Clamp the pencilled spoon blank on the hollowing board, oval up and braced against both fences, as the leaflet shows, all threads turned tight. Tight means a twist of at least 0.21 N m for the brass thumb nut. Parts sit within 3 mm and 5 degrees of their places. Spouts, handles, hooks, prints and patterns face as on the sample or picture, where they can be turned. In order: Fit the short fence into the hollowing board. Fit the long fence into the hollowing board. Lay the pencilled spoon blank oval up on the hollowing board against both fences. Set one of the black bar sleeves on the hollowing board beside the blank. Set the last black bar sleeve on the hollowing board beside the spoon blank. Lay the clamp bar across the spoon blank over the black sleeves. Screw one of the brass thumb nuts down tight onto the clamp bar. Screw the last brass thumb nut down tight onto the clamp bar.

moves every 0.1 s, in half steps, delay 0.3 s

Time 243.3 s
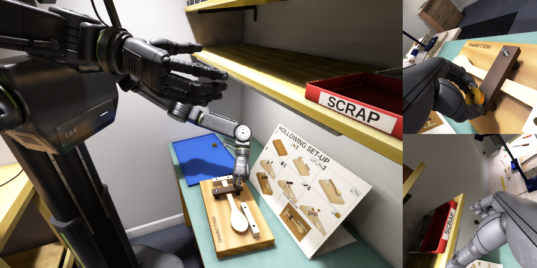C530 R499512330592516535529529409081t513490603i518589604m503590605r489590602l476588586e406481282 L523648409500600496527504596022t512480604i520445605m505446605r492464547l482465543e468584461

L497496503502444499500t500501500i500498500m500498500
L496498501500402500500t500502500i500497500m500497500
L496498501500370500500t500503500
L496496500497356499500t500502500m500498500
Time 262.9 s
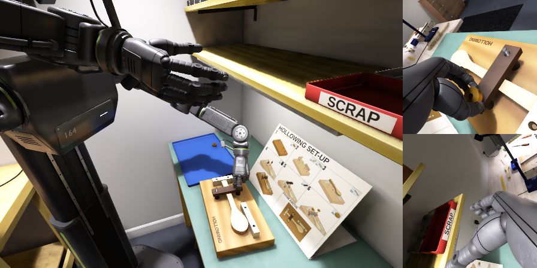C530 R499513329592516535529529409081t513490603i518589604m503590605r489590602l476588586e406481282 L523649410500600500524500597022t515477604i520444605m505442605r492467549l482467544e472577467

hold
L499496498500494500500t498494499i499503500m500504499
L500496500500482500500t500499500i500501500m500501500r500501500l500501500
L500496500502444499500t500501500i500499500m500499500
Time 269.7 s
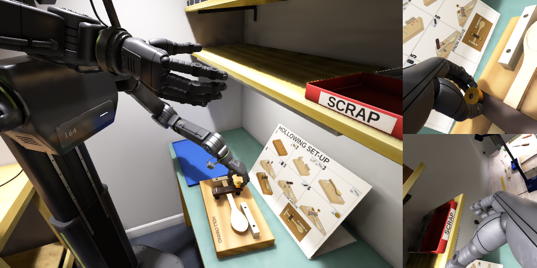C530 R499512330592516535529529409081t513490603i518589604m503590605r489590602l476588586e406481282 L523649409499600502409499541023t512479604i520443605m505442605r492466554l482467549e448594468

L504496505496644500500r500500498l501500498
L501494502494646500500
L499494498492620501500i499508498r500500498l500499498
L497494497492576501500
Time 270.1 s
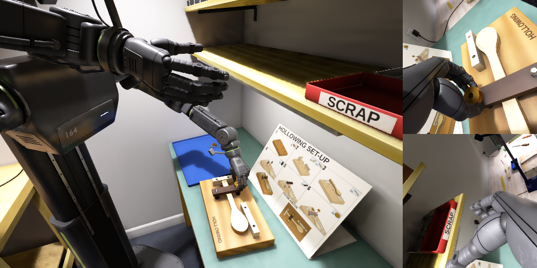C530 R499513329592516535529529409081t513490603i518589604m503590605r489590602l476588586e406481282 L523649410499600503465497594023t513478604i520443605m505442605r492466552l482467547e463579477

L497494497
Lr499499498l500500498
Lt499492498i499506499m500504499
Lt499493498l500499499
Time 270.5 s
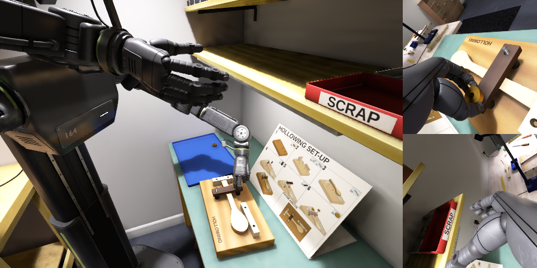C530 R499513329592516535529529409081t513490603i518589604m503590605r489590602l476588586e406481282 L523649410500600500523500597022t514478604i521443605m505442605r492466550l482466545e472578467

Lt499493498i499505499m500503499r500499499
L497496499502496499500t500497499i499502499m500501499
L498496501502490499500t500499500i500499500m500499500r500500501l500501500
L498498501502456499500t501500500i500498500m500498500r500501501
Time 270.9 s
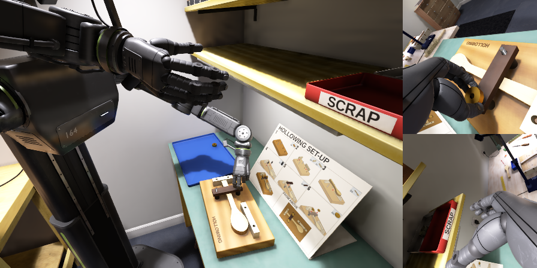C530 R499512330592516535529529409081t513490603i518589604m503590605r489590602l476588586e406481282 L523648409500600499527501596023t513479604i520443606m505443605r491465548l482465543e472578466

L498498501502414499500t500501500i500498500m500498500
L496500501502380499500t500502500i500497500m500497500
L494498500497362499500t500502500e434514561
L494496496495356498500i500498500m500499500e413548530
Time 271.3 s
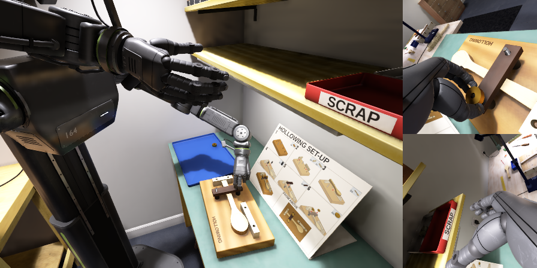C530 R499512329592516535529529409081t513490603i518589604m503590605r489590602l476588586e406481282 L523648409500600500515500599026t513480605i520441606m505441605r492465548l482466543e472577467

L495494493494352496500
L498494494496348495500
L503494501498344494500t500501500r500500502l501500501
L505494507500342494500r500501502l501501503
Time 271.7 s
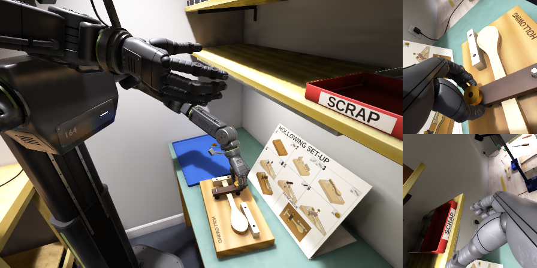C530 R499512330592516535529529409081t513490603i518589604m503590605r489590602l476588586e406481282 L522649409498600502446497584031t513482605i521438606m505439605r492466549l482466543e462580477

L503496507502340495500r500501505
L498496507502370495500l500501505
L495498504503416497500r500500503
Lr500500502
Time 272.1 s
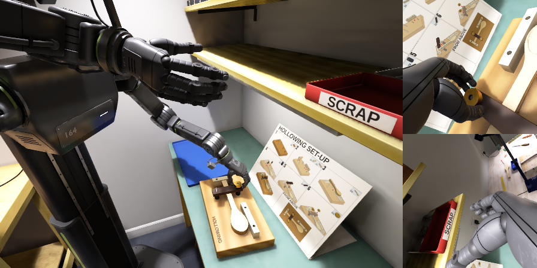C530 R499512329592516535529529409081t513490603i518589604m503590605r489590602l476588586e406481282 L523648409499600499402499518031t513482605i520438606m505439605r492466550l482467545e446595467

Li499501500
L497498503502494499500r500500501l500500501
hold
hold
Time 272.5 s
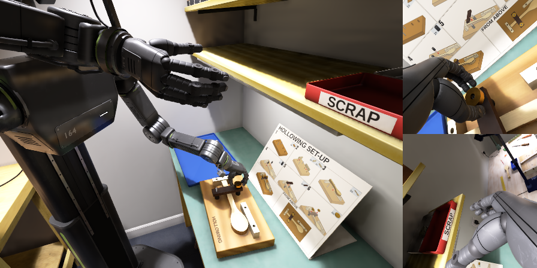C530 R499513329592516535529529409081t513490603i518589604m503590605r489590602l476588586e406481282 L523648409500600500404500473031t513483605i520438606m505439605r492467554l482467549e440602451

Lt500499500i500501500
L497500499500506500500t500495500i500506500m500504500
L497500499500518500500
L498500501500556500500t499495500i500506500m500504500
L499500503500598500500t499500500i500502499m501500500
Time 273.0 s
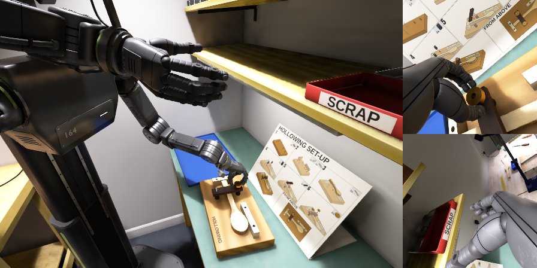C530 R499512329592516535529529409081t513490603i518589604m503590605r489590602l476588586e406481282 L523648410500600501404501471031t513483605i520439606m505439605r492467555l482467550e440602450

L497500503500630500500t500495499i500504499m500502499
L497500503498646501500t500490498i500504499m500504499r500499498l501500498
L497498503498652501500t500487496i499506498m499506498r500500497
L500498506496652501500t500488497
